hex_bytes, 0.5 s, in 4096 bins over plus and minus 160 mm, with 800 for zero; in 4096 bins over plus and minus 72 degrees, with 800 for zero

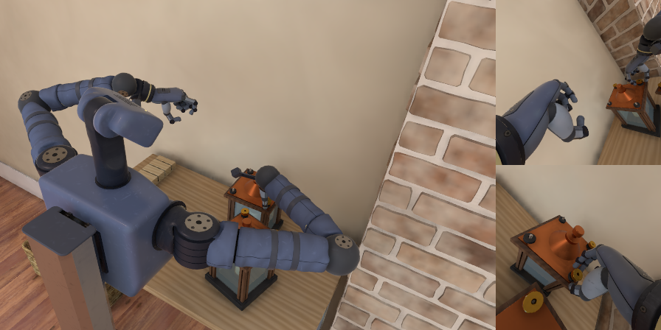R 130 921 1013, 2 100 4, 30 -5 95, 32, tips 14 24 124, 24 70 126, 6 71 125, -10 42 58, -22 41 53. L -151 712 1166, 46 88 11, -85 47 -22, 18, tips 17 -24 106, 17 -70 108, 6 -44 74, -10 -40 66, -21 -39 60. Base. Camera 1994, 4 61 79, 100 -7 0

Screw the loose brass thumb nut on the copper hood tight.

7F380680380784235EA768008008008008008008008008008017F284F8067F483A800800800800800800CFD800800800800800800800800800800800800800800800800800800
